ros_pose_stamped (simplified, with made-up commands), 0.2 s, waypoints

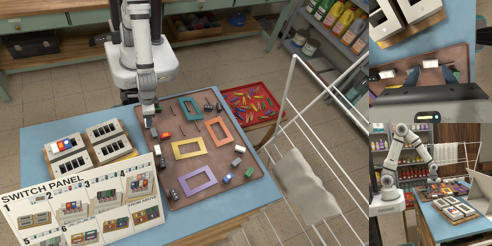R 437 -38 920, 0 0 -100, -99 14 0, 58. Base. Camera 1052 -190 1779, -51 28 -81, 35 93 10
pose: {position: {x: 0.4369, y: -0.0383, z: 0.9202}, orientation: {x: 0.657, y: -0.754, z: 0.001, w: 0.000}}
gripper: {position: 0.0577}
base: {forward: 0.0000, left: 0.0000, turn_left: 0.000}

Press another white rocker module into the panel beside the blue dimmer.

pose: {position: {x: 0.4370, y: -0.0383, z: 0.9150}, orientation: {x: 0.656, y: -0.754, z: 0.001, w: 0.001}}
base: {forward: -0.0002, left: 0.0000, turn_left: 0.000}
